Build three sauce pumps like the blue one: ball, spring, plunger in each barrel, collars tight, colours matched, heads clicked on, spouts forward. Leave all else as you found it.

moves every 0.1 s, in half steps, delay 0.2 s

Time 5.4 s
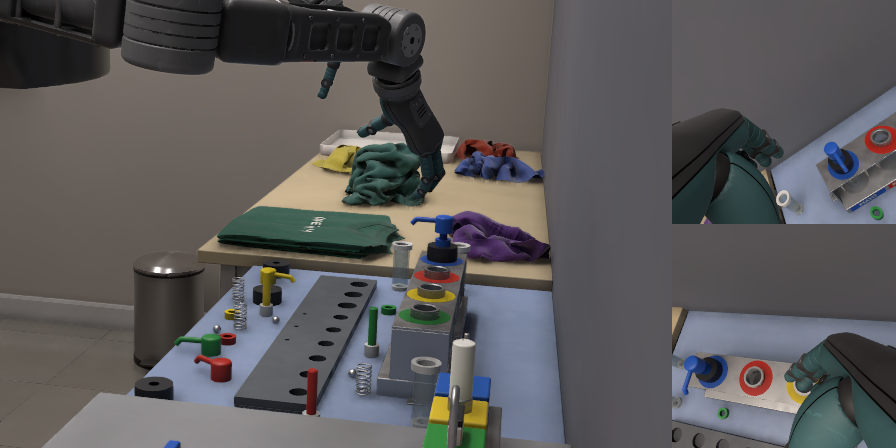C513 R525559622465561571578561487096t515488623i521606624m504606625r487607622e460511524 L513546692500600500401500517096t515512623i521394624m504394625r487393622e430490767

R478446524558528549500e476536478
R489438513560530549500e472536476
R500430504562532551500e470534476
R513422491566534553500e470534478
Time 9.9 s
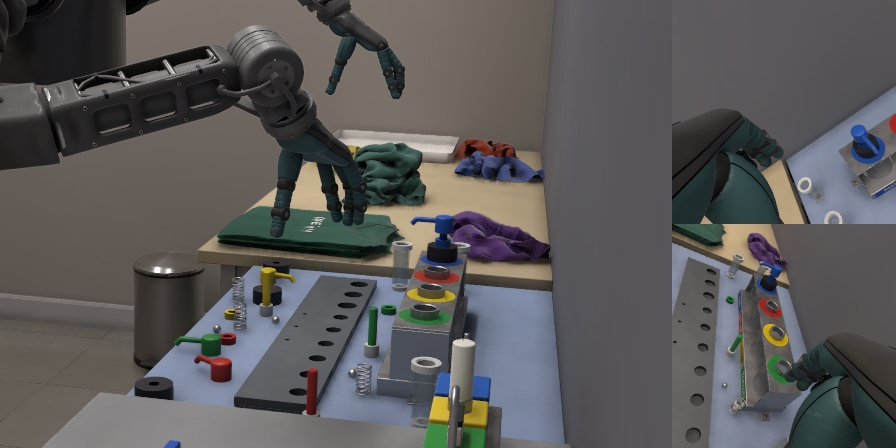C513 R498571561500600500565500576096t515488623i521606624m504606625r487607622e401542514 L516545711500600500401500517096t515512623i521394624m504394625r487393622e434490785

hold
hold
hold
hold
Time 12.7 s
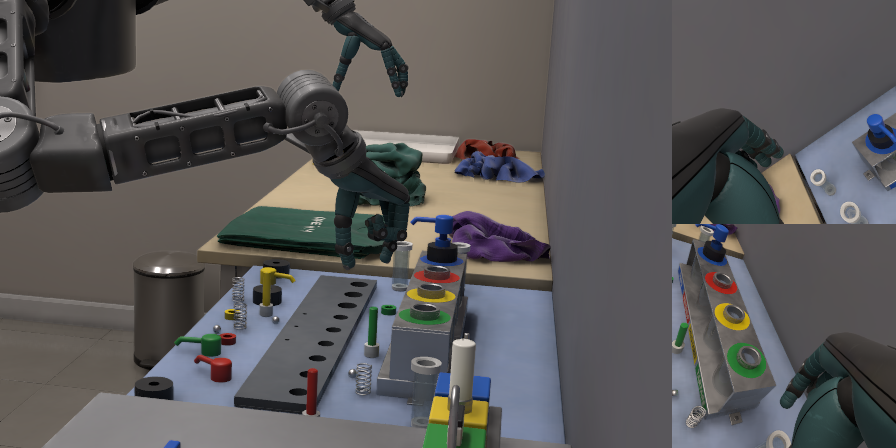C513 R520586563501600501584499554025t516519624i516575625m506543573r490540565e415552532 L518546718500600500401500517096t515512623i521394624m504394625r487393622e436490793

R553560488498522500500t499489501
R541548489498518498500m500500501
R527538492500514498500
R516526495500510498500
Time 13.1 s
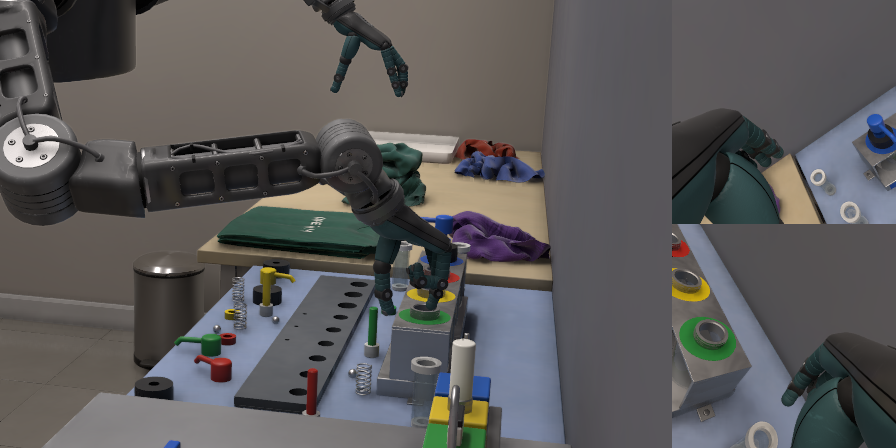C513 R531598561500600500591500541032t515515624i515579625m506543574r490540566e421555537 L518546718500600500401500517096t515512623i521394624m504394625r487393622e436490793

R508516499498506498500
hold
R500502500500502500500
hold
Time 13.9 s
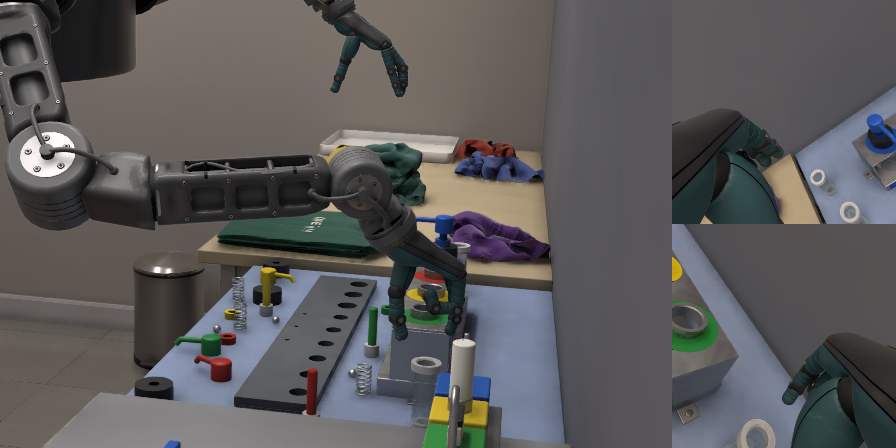C513 R536605560501600500594499533034t515513624i515580625m506543574r490540566e424557541 L518546718500600500401500517096t515512623i521394624m504394625r487393622e436490793

R506540502
R502530500
R500520500
R500512500
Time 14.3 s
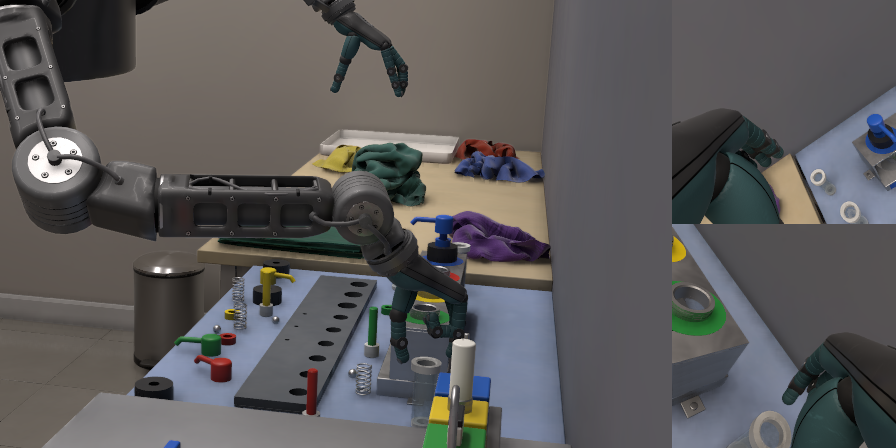C513 R537614560501600500594499533034t515513624i515580625m506543574r490540566e425559544 L518546718500600500401500517096t515512623i521394624m504394625r487393622e436490793

R500506500
hold
hold
hold
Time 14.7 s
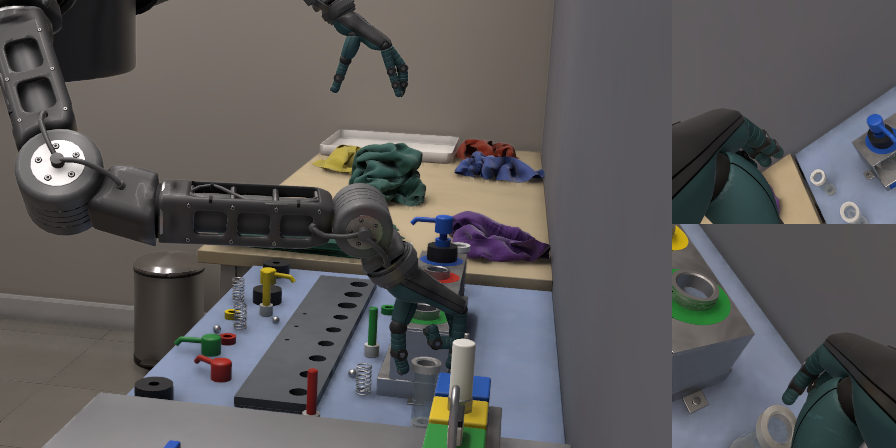C513 R537616560501600500594499533034t515513624i515580625m506543574r490540566e425560545 L518546718500600500401500517096t515512623i521394624m504394625r487393622e436490793

hold
Li499500500m500507500r500502500
Li497500500m500533494r500520501
Li495500500m501555473r501551487
Lm502549457r502561457
Li497500500m502525462r502539448
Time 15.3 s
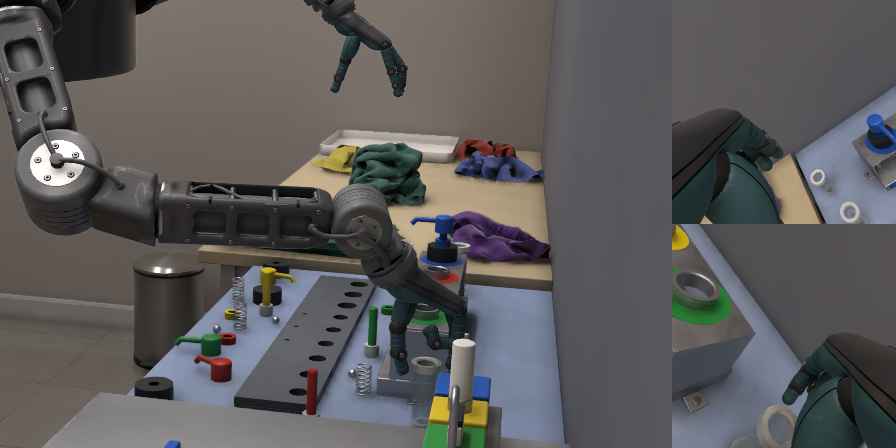C513 R537616560501600500594499533034t515513624i515580625m506543574r490540566e425560545 L518546718500600500401500517091t515512623i519394624m504419622r488408623e436490793

Lm501507480r502513465
Lm500502493r501501488
Lm500501495r500500494
Rt500506500i500495500 L502500500t500495501i500509501m500500496
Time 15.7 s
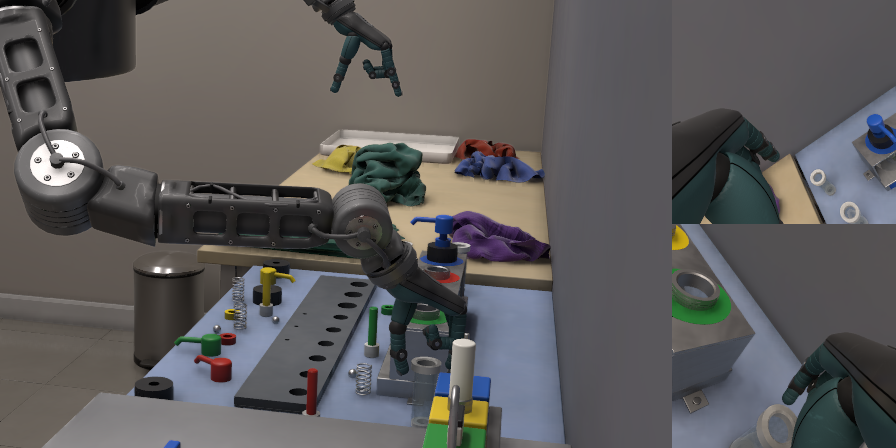C513 R537616560501600500594499533034t515513624i515580625m506543574r490540566e425560545 L518546718500600500401500517072t515512623i515395624m506456579r490460572e436490793

R502500500 L510506499t500488501i500516501
R502500500500498498500t500505500i500495500 L520514499t500486501i500515501
Rt500504500i500496500 L532530498t500487500i500513500
R500500498500500500500t500504500i500496500 L542546499t500488500i500506500
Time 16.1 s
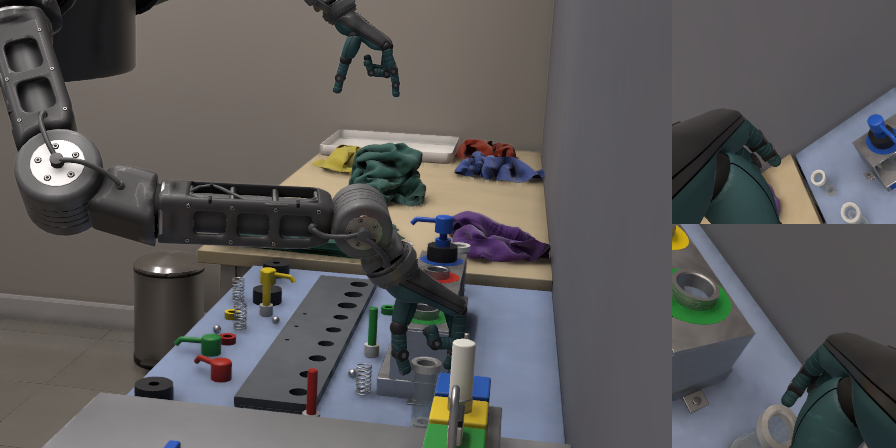C513 R537616560501600500594499533027t515518624i515576625m506543574r490540566e425560545 L519546718500600500401500517060t515506624i515405625m506457574r490460566e436492793

R500500498i500496500 L552564496t500494500i500505500
R500500500t500504500i500496500 L560574496t500495500i500504500
Rt500501500i500500501 L562580496t500496500i500503500
Rt501506499i501495499m500500499r500500499 L562580498t500501500i500501500
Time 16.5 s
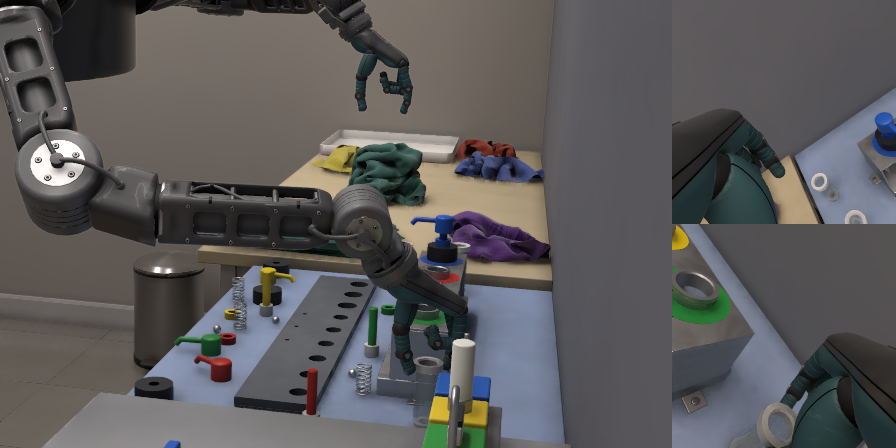C513 R537616560502600500594498534022t515521624i515572625m506543574r490540566e425560545 L527555718500600500402500517040t515491624i515417625m506456574r490460566e443510791

R500494500t501511498i501489498m500500497r500500497 L560580498t500496500i500505500m500500499
R500486500t501513497i502486497 L560580496t500498500i500501500m501500500
R500470500t501513497m500500497r500500497 L560580496t500495500i500505500m500500499
R500456502t501515497i502486497m500500497r500500497 L560580496t500499500i500498500m500500501
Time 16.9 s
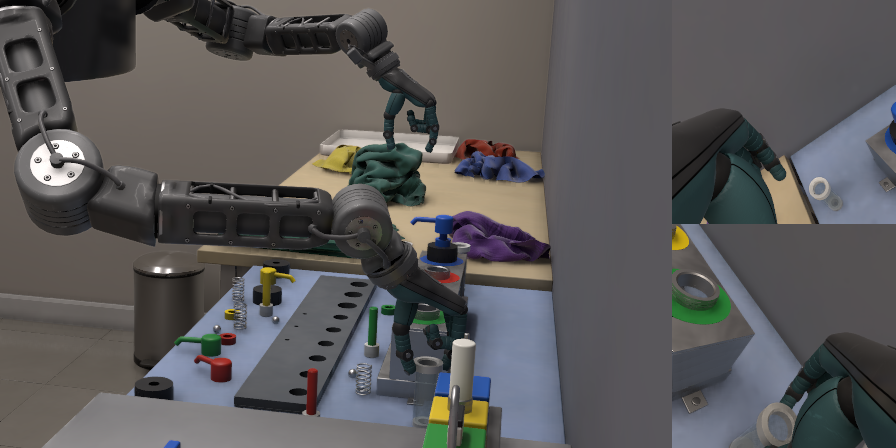C513 R537616560502600500594498534019t515523624i515571625m507543572r490540564e425560544 L542575717499600500402500517034t515488624i515422625m506456574r490460566e451532781

R501438510m500500497 L558582498
R501426518m500500497r500500497 L556582498t500501500
R502418530 L548572499
R503418542m500500497r500501497 L540562499
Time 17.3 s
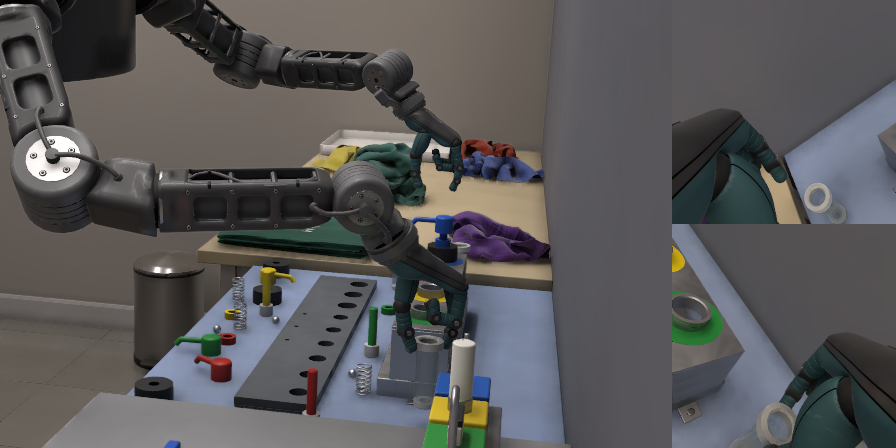C513 R537607561502600500594498534019t515524624i516571625m507543569r490540561e425558542 L553590716499600500402499517032t515486624i515421625m506456574r490460566e455541774

R504426558 L530546500500500498500
R503440572m500500497r500501498 L520534499
R504454585 L512522503
R506468589 L506514502
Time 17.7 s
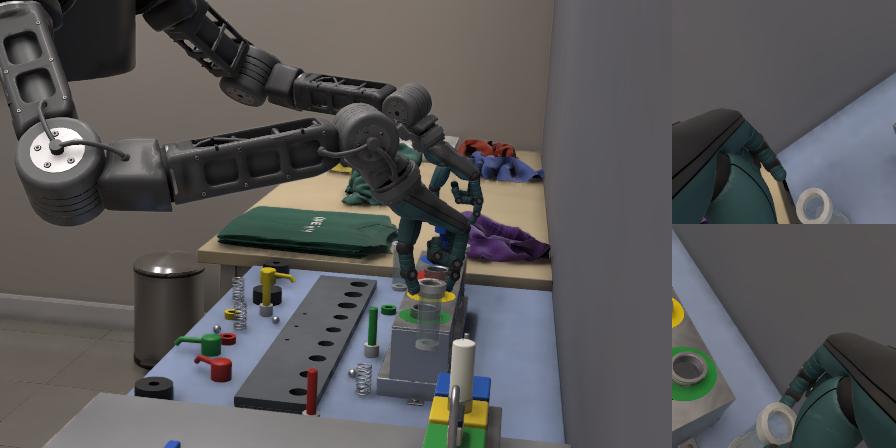C513 R537589571502600499594498534019t515524624i516571625m507543565r490541557e428556542 L563604716500600500402500518033t515486624i515420625m506456575r490460566e460548765

R506482581m500501499r500501499
R503496570 L500500500
R502504552
R503510536
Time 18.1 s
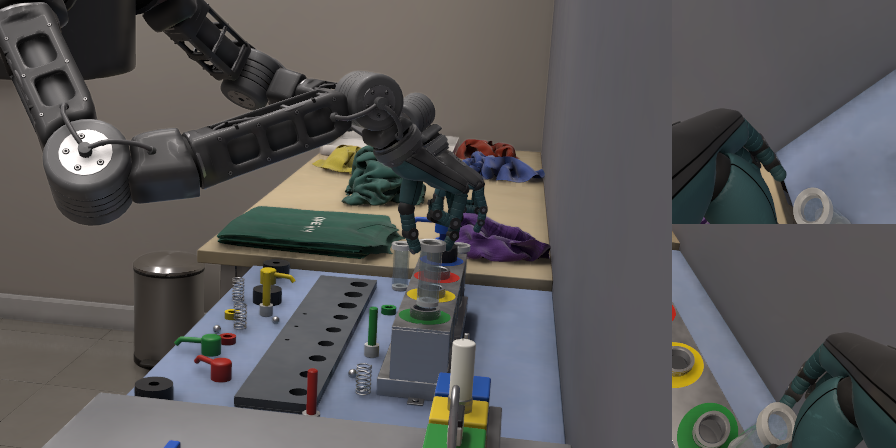C513 R538583587502600500594498534019t515524624i516571625m507544564r490542556e433557547 L564607716500600500402500518033t515486624i515420625m506456575r490460566e460549764

R503510518
R499510508
R500506502
hold
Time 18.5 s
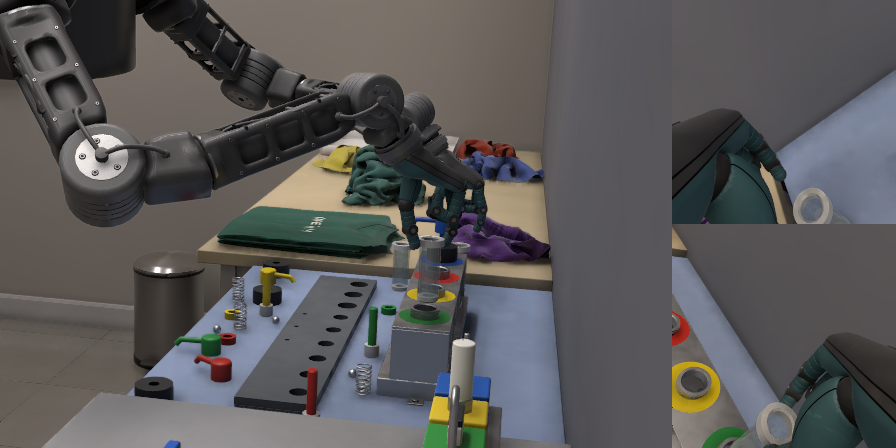C513 R539584596502600500594498534019t515524624i516571625m507544563r490543556e435559551 L564607716500600500402500518033t515486624i515420625m506456575r490460566e460549764

hold
R500498500
hold
hold
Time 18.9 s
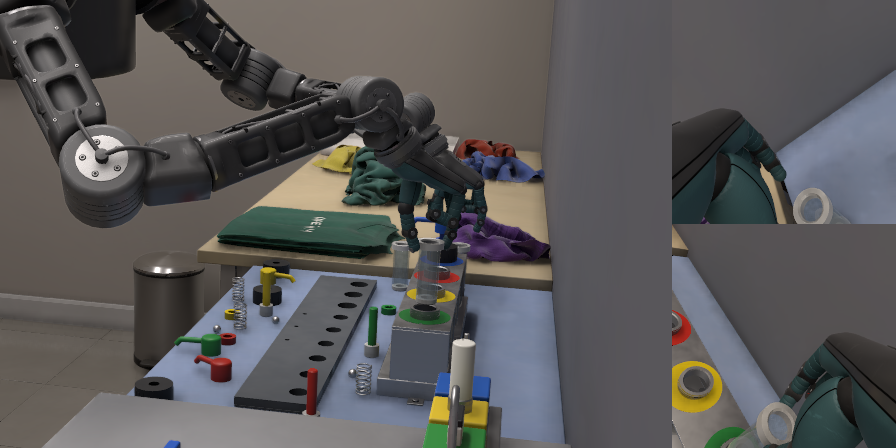C513 R539585596502600500594498534019t515524624i516571625m507544563r490543556e435559552 L564607716500600500402500517033t515486624i515420625m506456575r490460566e460549764

R498506498500500498500
R496512496502500496500t502514497r500501500
R494512496
R494508498502500498500
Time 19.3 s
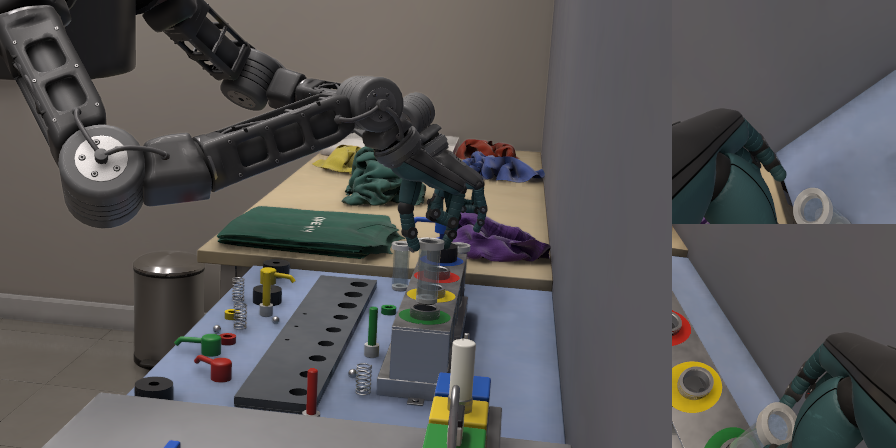C513 R539586596503600500594497534019t515524624i516571625m507544563r490543556e434560551 L564607716500600500402500517033t515486624i515420625m506456575r490460566e460549764

hold
hold
hold
R500516500 L500512496
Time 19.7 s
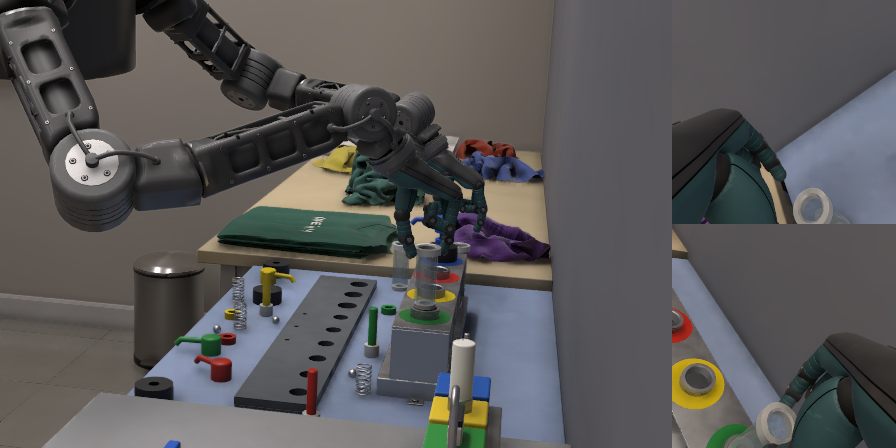C513 R538587595504600501594495534019t516524624i516571625m507544563r490544556e433560551 L564607716500600500402500517033t515486624i515420625m506456575r490460566e460549764

R500532500 L501524492500502500500
R500552500 L501534490
R500564500 L501536492
R500566500 L500530496500500498500
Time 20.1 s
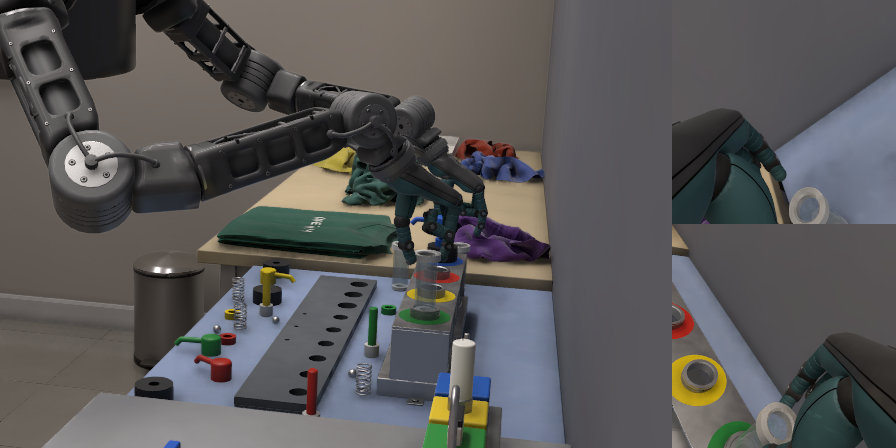C513 R538591595504600501594496534019t516524624i516571625m507544563r490544556e432561551 L564609715500600500402500518033t515486624i515420625m506456575r490460566e460550763

R500556500 L500520498
R500538500 L500512500
R500522500 L500506500
R500510500
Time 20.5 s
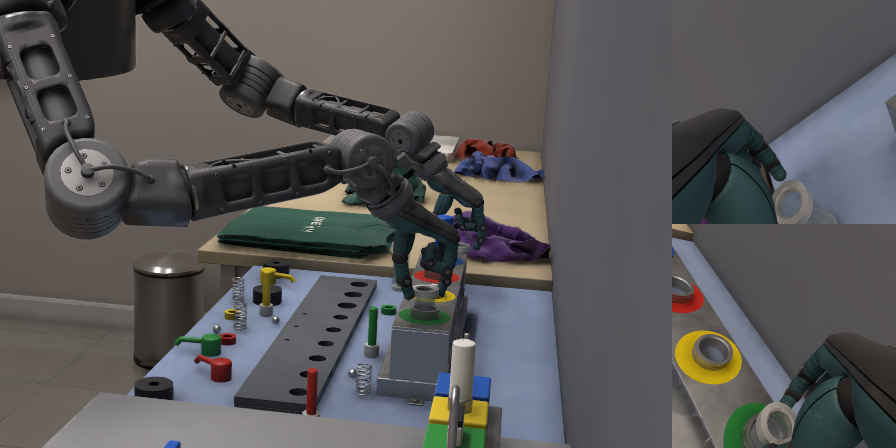C513 R538605595504600501594496534019t516524624i516571625m507544563r490544556e429564554 L564616714501600500402501518033t515486624i515420625m506456575r490460566e460552761

hold
hold
Rt501511498i500489498 L500498500t500495500i500505500
Rt500504499i500496499 L500496500
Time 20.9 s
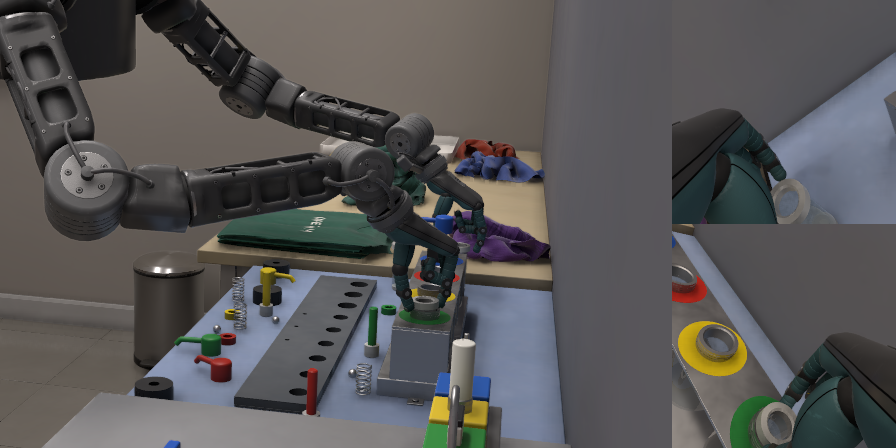C513 R538607595504600501594496534019t516524624i516571625m507544563r490544556e429564554 L564616714501600500402501518033t515486624i515420625m506456575r490460566e460552761

Rt500499500i500501500 Lt500495500i500505500
Rt500497500i501503500 Lt500496500i500505500
R500490500t500495500i501505500 L500500500500502500500t500496500i500505500
R496476500t500491500i500508500m500499505r500498504 Lt500496500i500505500
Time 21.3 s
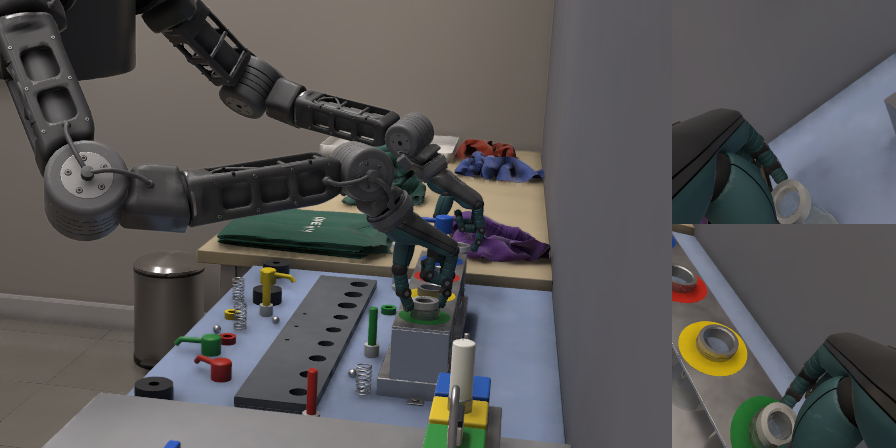C513 R538607595504600501594496534021t515523624i515572625m507544563r490544556e429564554 L564616714501600500402501518026t515482624i515425625m506456575r490460566e460552761

R486462501498494500500t500493500i500505500m500500506r500497506 Lt500496500i500505500
R472460504496484500500t500497500m500500506r500497507 Lt500497499i500503499m500500499
R457470507496476500500m500500506r500499505 L500494500t500492498i501508498m500500497r500500498
R449488508494472500500r500500504 L500484500t501486497i502513497r500500497
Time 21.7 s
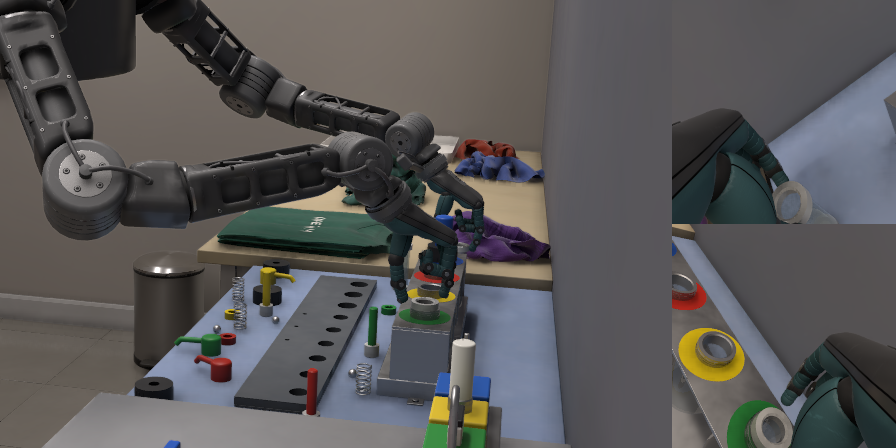C513 R537602596504600501593496535032t515515624i516579626m507544567r490541559e429563552 L564616714501600500402501519021t515479625i515429626m506456575r490460566e460552761

R447506510494468500500i499500500m500500503 L500464498t501486497i502514497m500500497r500500497e503484514
R451518509494468498500 L498448496t501486497m500500497r500500497
R455530507494468498500 L499426492500502500500i501514497m500500497r500500497
R455540507494468498500 L495412482500504500500m500500497r500500497
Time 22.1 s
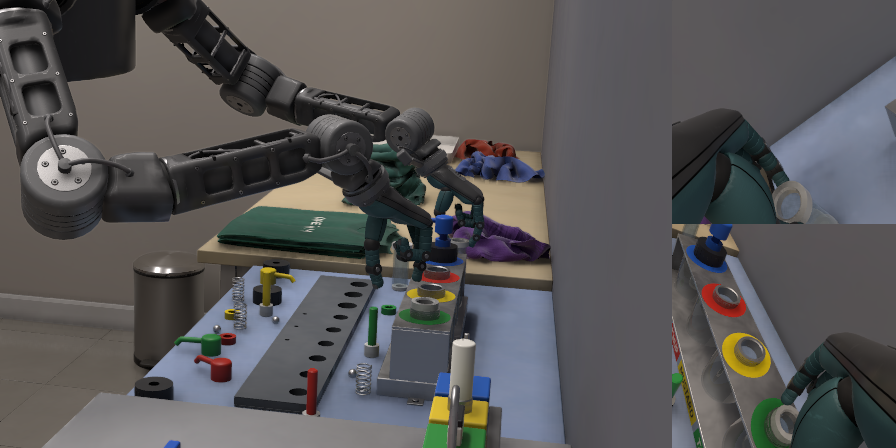C513 R527599597505600497584497553032t515515624i515579626m507544573r490540565e424562546 L564612714501600500402501519019t515478624i516430625m506456572r490460563e461550762

R460552505494468498500 L492402469500504500500m500500497r500499497
R464562505496468498500 L489400459500506500500
R472566504496474498500 L486402447500506500500m500500497r500499498
R482564503496480498500 L482408439500506500500
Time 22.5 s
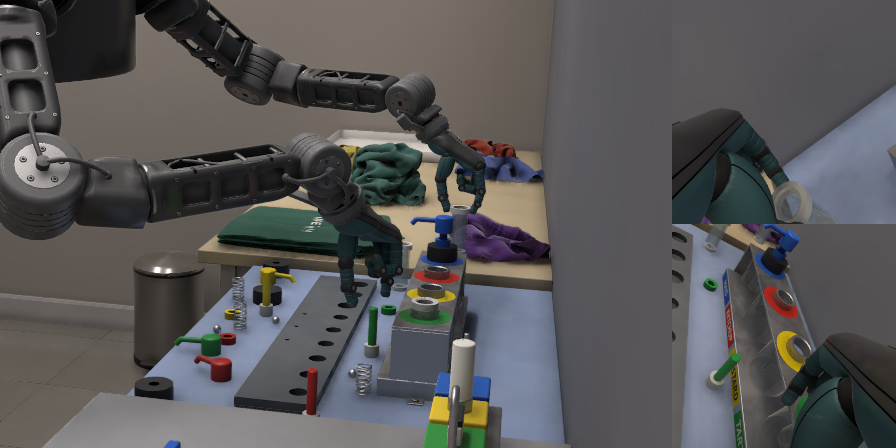C513 R518607599509599494569498572032t515515624i515580625m507544574r490540566e418561542 L563595710501600500402501521019t515478624i515430625m506456567r490460559e462546766

R490552501498486498500 L479416428500508500500m500500497r500499498
R496538502500490498500 L478424418500508502500
R498524500 L476434410500508502500
R500512500500498500500 L477444404500510500500t502486497m500499499r500499499e541494455
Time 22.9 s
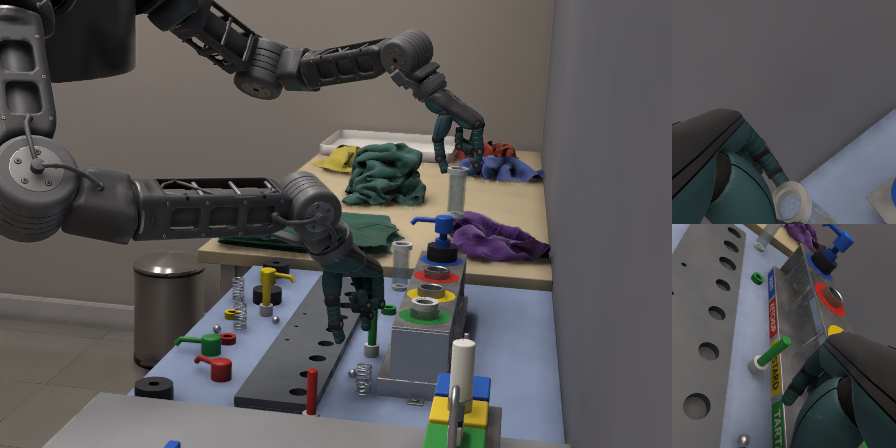C513 R513621599512599494556499583032t515515624i515580625m507544574r490540566e416562543 L558573695502600500404502527019t515478624i515430625m506456564r490458556e469543761

R500506500 L473458400500510500500
L473472396500510500500
L472494394500510500500
L472514394498510500500
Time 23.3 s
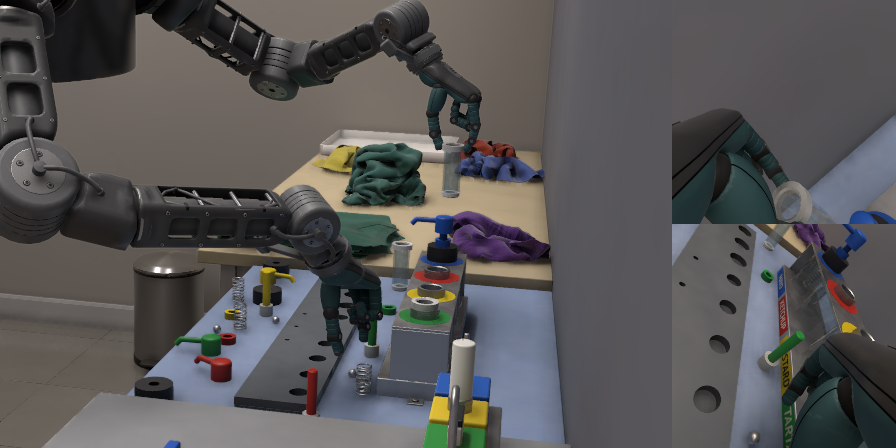C513 R513624599512599494555499584032t515515624i515580625m507544574r490540566e416562543 L554563677501600500405501532020t515478624i515430625m506455563r490457555e476542753

L475542404500510500500
L480564420500510500500
L486574445500508500500
L490574467
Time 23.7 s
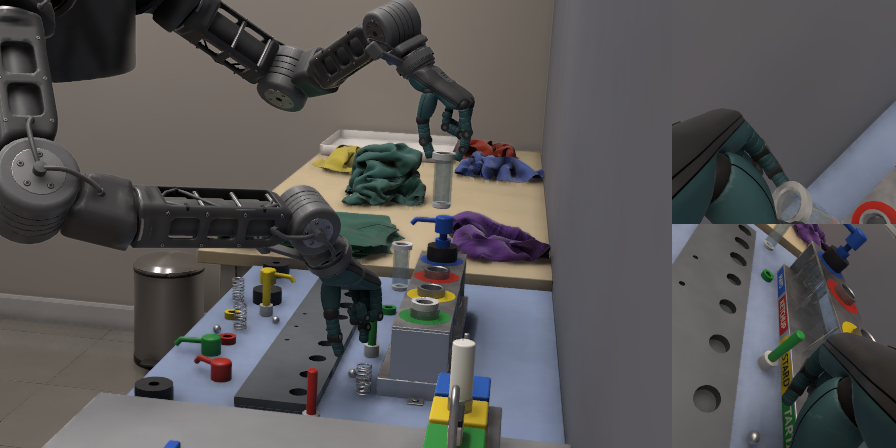C513 R513624599512599494555499584032t515515624i515580625m507544574r490540566e416562543 L548565655501600500408501539020t516478624i515430625m506455562r490457555e480546740

L497560486498502500500
L498544494498502500500
L500526500
L500516500
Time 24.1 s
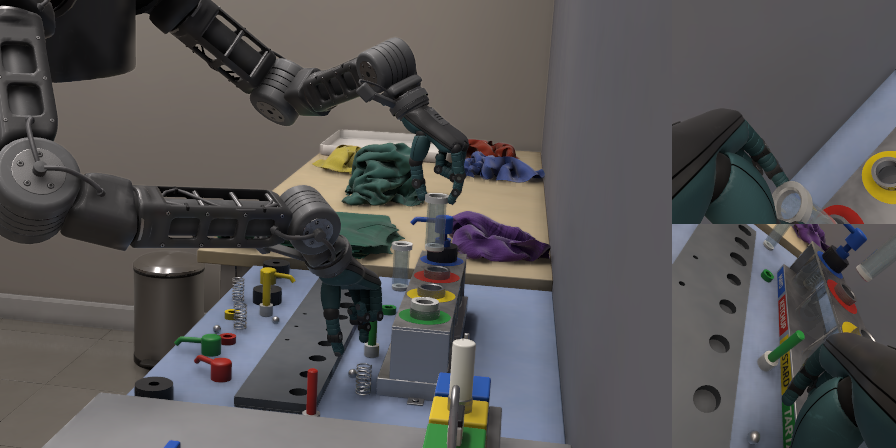C513 R513624599512599494555499584032t515515624i515580625m507544574r490540566e416562543 L546580647501600500410501543020t516478624i515430625m506455562r490457555e478552735

hold
hold
L500500500
L500500500
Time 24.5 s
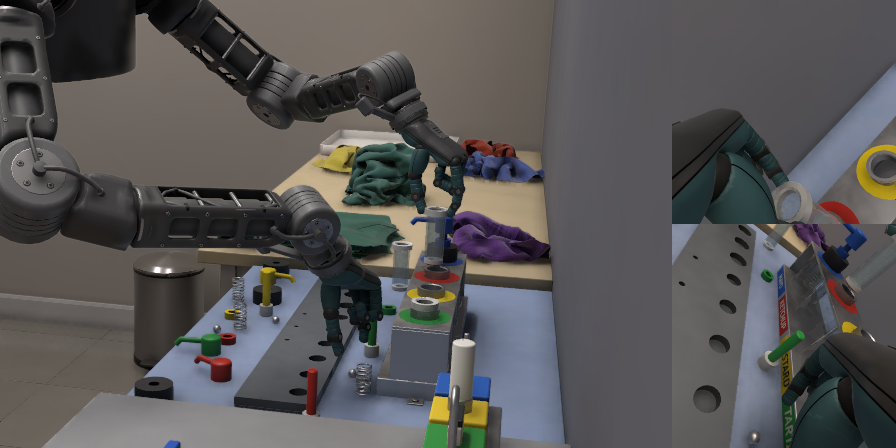C513 R513624599512599494555499584032t515515624i515580625m507544574r490540566e416562543 L546584647501600500410501543020t516478624i515430625m506455562r490457555e477553735

Rt500505500i500495500
L502502500
Rt499505500i500494500 L506504500
Rt499504500i500495500 L506508502500500498500
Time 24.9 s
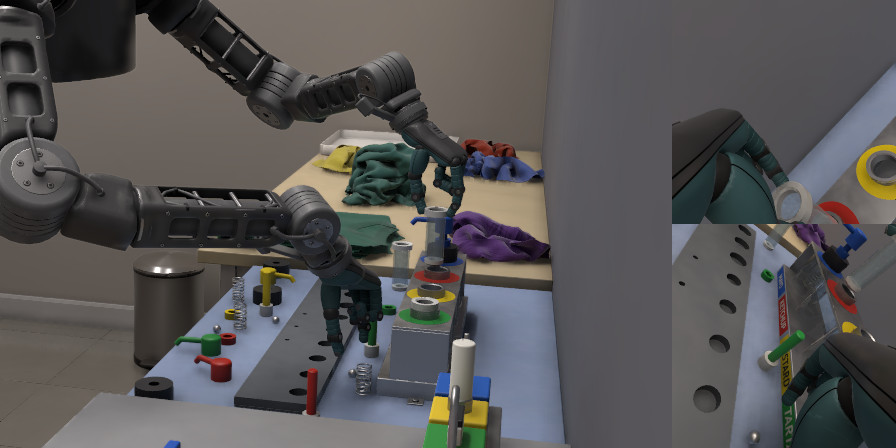C513 R513624599512599494555499584031t515516624i515578626m507544574r490540566e416562543 L546585647501600499410501543020t516478624i515430625m506455562r490457555e477553735

Rt500500499i500498500 L504510502
Rt501505499i501494499 L502510500
Rt500502500i500499500 L502508500
Rt500504500i500495499
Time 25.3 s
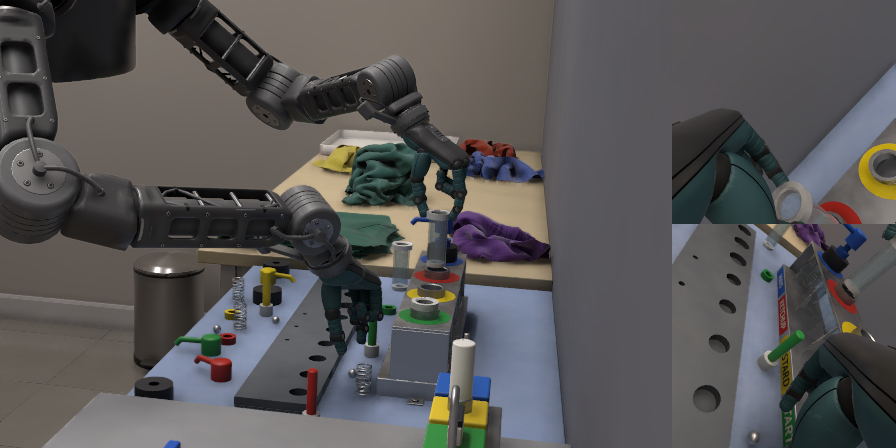C513 R513624599512599494555499584023t515521624i515572626m507544574r490540566e416562543 L547586647502600500410502543020t516478624i515430625m506455562r490457555e476553735

Rt501508499i501491498m500500497r500500497
Rt500499500i500501500m500500501r500500501 Lt500486497
Rr500500501
R500502500t499497501i499504501 L500502500
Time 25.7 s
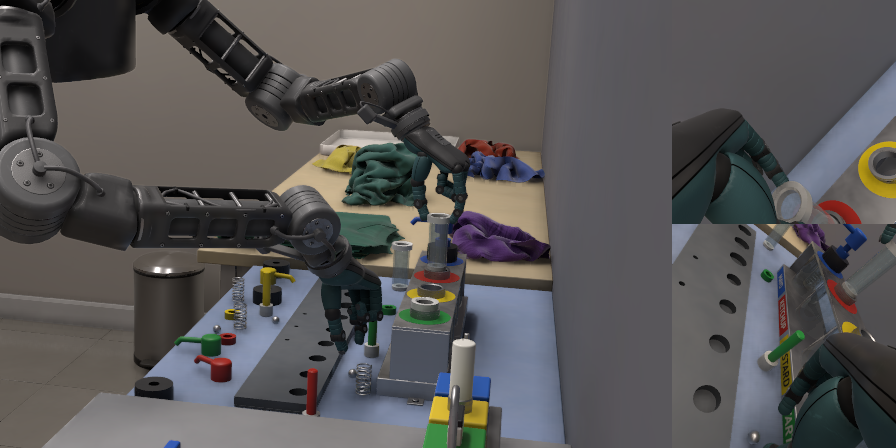C513 R513624599512599494555499584014t515526624i516566624m507544573r490540565e416562543 L547587647502600500410502543020t516478624i515430625m506455562r490457555e476554735

R502516502t500504500i500496500m499500500 L500514500
R504532504498500500500t500503500i500498500 L500530500e496502504
R504540504t500505499i500496499m500500499 L500550500
R504538504t500499500i500501500m500500501 L502564500
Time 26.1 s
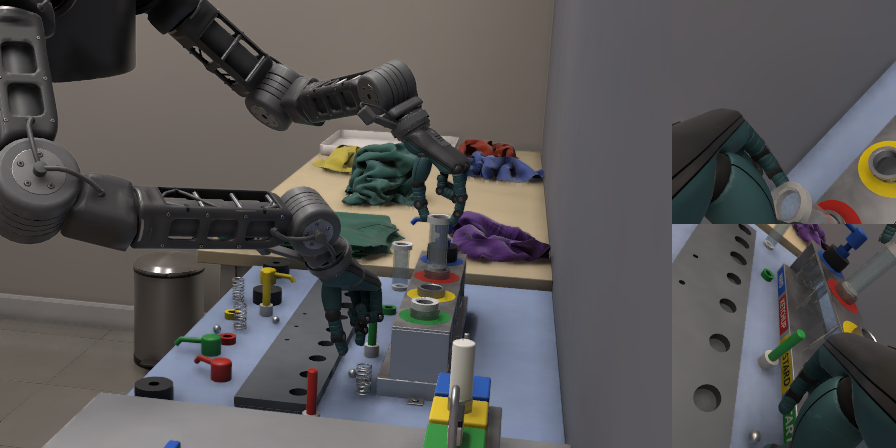C513 R513626599512599494555499584015t515526624i515567625m506544574r490540566e417563544 L547589647502600500410502543020t515478624i515430625m506455562r490457555e476554735

R500530502 L498566498498502500500
R500520500t500498501 L498556498
R500512500 L500538500
R502508500m500500499 L500522500
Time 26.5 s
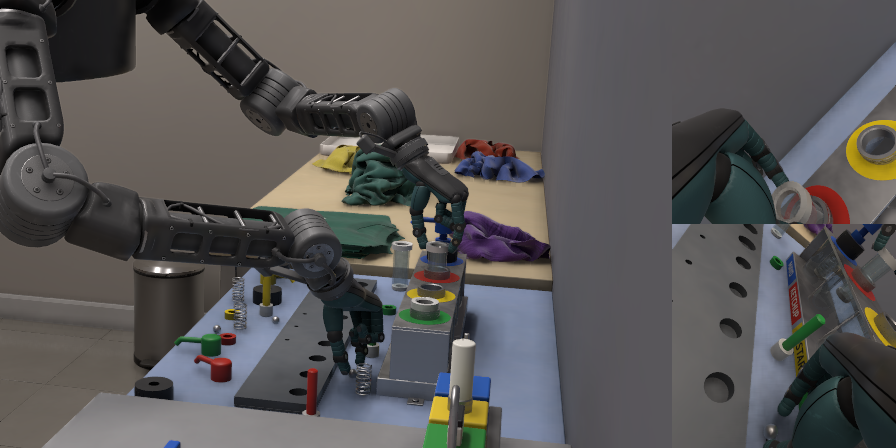C513 R514633600512599493555499584014t515526624i516567625m506543575r490540566e417565547 L547602647502600499410502544020t515477624i515430625m506455562r490457555e473557734

hold
R500500500 L500502500
hold
hold
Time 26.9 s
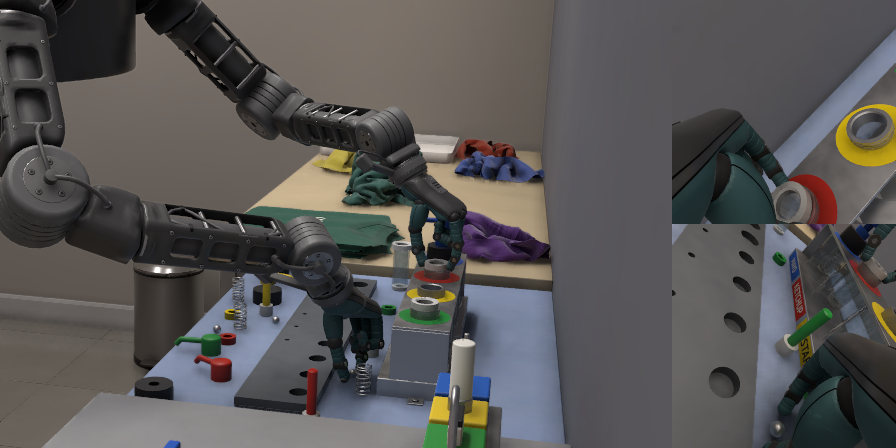C513 R514635600512599493555499584015t515526625i516568625m506544574r490540566e417565547 L547606647502600499410503544020t514477624i515430625m506455562r490457555e472558733

Rt500506500i499497501 Lt502490498i501511497
R498498500 Lt501496499i501504499
R498498500500498502500t500506500i500495500 Lt500501500i500499500
Rt500505500i501492500 L500496500t499503500i500497500
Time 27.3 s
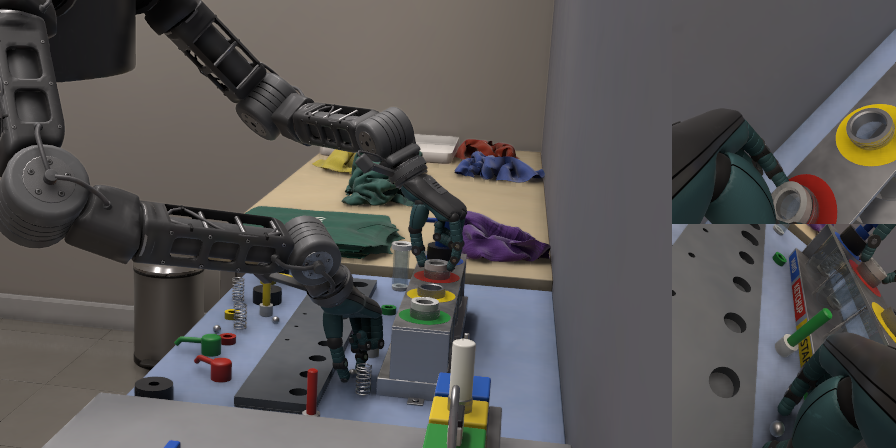C513 R514635600512599493555499584013t515527625i515567626m506543574r490540566e417565547 L547606647502600499410503544020t514478624i515430625m506455562r490457555e472558733

R502500500500500500500t500505500i501493500 L500486500t500505500i500495500
Rt500505500i501493500 L500472502500498500500t500509500i500491500m500501505r500502504
Rt500501499i500496499 L499456508500494500500t500506500i500493500m500501506r500503506
Rt501505498i501493498 L499442518502488500500m500500507r500503507
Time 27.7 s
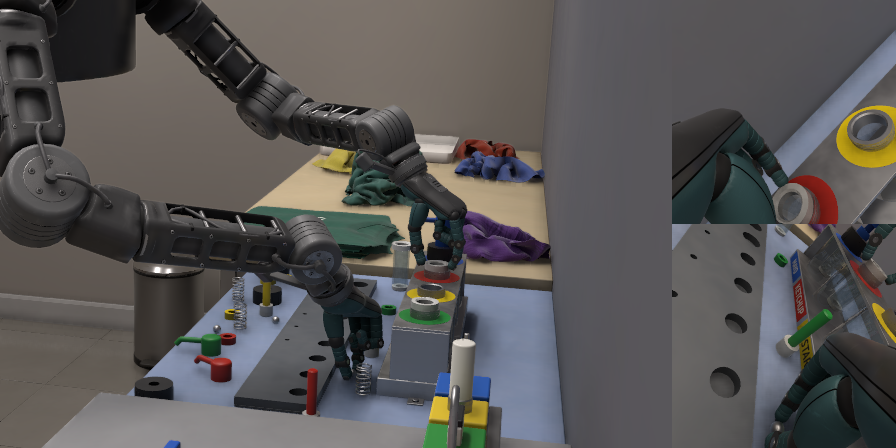C513 R514634600512599493554500584003t515534625i516560626m506543574r490540566e418565547 L547605647502600499410503544025t514481624i515427625m506455562r490457555e472558734

R500496500t501510496i502489496m500500497r500500497 L493434542502480500500t501500500m500500506r500501506
R498486502t501513496i502488496 L489436565500474500500m500500505r500500504e495484548
R496470502m500500497r500500497 L486450585500472502500r500499503
R494454502500502500500m500500497r500500497 L485462593500470502500m500500502
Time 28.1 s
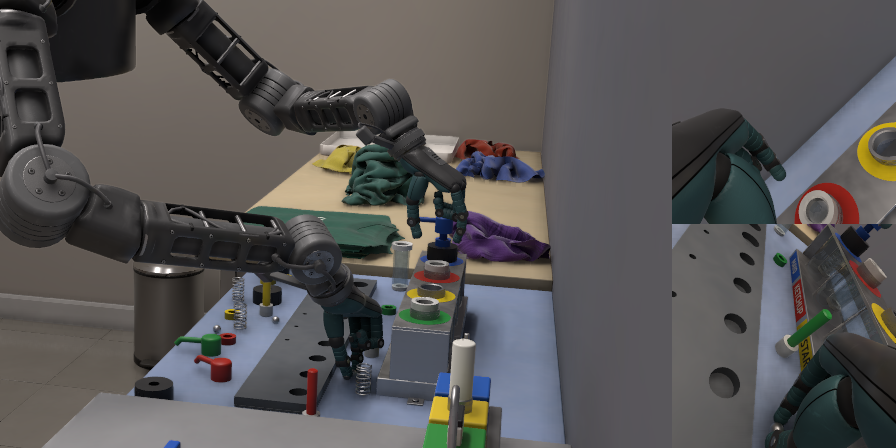C513 R514634600512599493554500584000t515535624i516557626m506544572r490540564e417564547 L546592653503600499406503533034t515487624i515420625m506456572r490460564e472555740

R500436500500504500500t501512496m500500497 L483476595500470502500
R508422499500504500500m500500497r500500497 L483484597500472500500
R528414498500506500500 L485494599500472500500
R547414493500506500500m500500497r500501497 L485502599502470502500
